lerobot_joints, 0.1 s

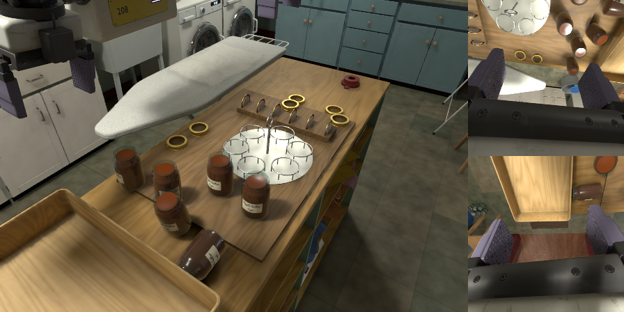R joints 137 77 -127 113 100 -102 30, 405 -460 450, -7 -11 -99, -5 99 -11, 94. L joints 104 10 -86 81 103 -98 72, 530 -28 493, 0 0 -100, 0 -100 0, 94. Torso joints 601. Base. Camera 837 -653 658, -43 65 -62, 83 56 0
{"right_j1.pos": 137.4, "right_j2.pos": 76.6, "right_j3.pos": -127.3, "right_j4.pos": 112.7, "right_j5.pos": 99.5, "right_j6.pos": -101.6, "right_j7.pos": 30.1, "right_grip.pos": 100, "left_j1.pos": 104.1, "left_j2.pos": 10.0, "left_j3.pos": -86.1, "left_j4.pos": 80.6, "left_j5.pos": 102.8, "left_j6.pos": -98.4, "left_j7.pos": 72.0, "left_grip.pos": 100, "t1.pos": 600.8, "forward.pos": 0.0, "left.pos": 0.0, "turn_left.pos": 0.0}

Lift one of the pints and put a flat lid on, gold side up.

{"right_j1.pos": 134.6, "right_j2.pos": 78.2, "right_j3.pos": -129.5, "right_j4.pos": 114.8, "right_j5.pos": 93.1, "right_j6.pos": -103.8, "right_j7.pos": 27.2, "right_grip.pos": 100, "left_j1.pos": 104.1, "left_j2.pos": 10.0, "left_j3.pos": -86.1, "left_j4.pos": 80.6, "left_j5.pos": 102.8, "left_j6.pos": -98.4, "left_j7.pos": 72.0, "left_grip.pos": 100, "t1.pos": 600.8, "forward.pos": 0.0, "left.pos": 0.3, "turn_left.pos": 0.0}
